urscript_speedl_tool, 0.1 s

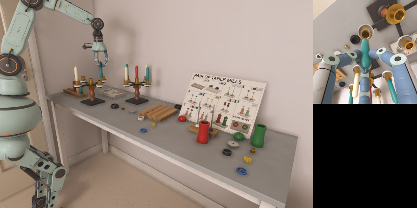R -368 185 1279, 1 100 -1, 16 1 99, 16, tips 0 -15 147, 15 8 146, -14 8 147. Base. Camera 475, 1 33 94, 100 -3 0

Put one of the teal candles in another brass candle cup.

speedl(in_tool([0.021, -0.021, 0.010, 0.00, 0.00, 0.00]), a=5)
rq_move(254)
set_thumb([0.000, 0.000, 0.000])
set_index([0.000, 0.000, 0.000])
set_middle([0.000, 0.000, 0.000])
set_base([0.000, 0.000, 0.00])
